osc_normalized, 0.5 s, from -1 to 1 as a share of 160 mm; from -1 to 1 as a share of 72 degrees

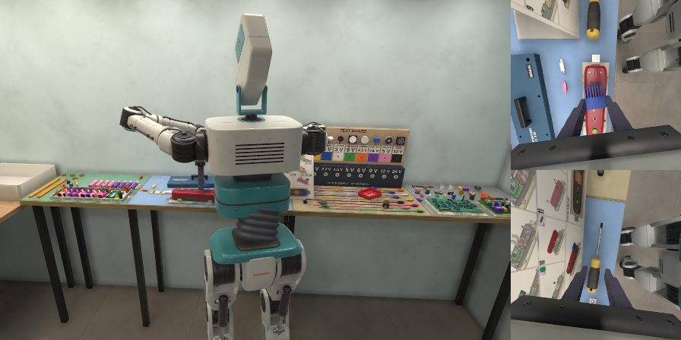R 332 -79 90, 0 0 -100, -95 30 0, 42. L 392 165 92, 0 1 -100, -99 11 0, 46. Base. Camera -1049 264 712, 91 -23 -35, -24 -97 2

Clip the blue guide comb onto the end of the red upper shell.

[0.000, 0.000, 0.000, 0.000, 0.000, 0.000, 0.35, -0.092, -0.382, -0.045, -0.001, 0.002, -0.118, 0.43, 0.000, 0.000, 0.000]
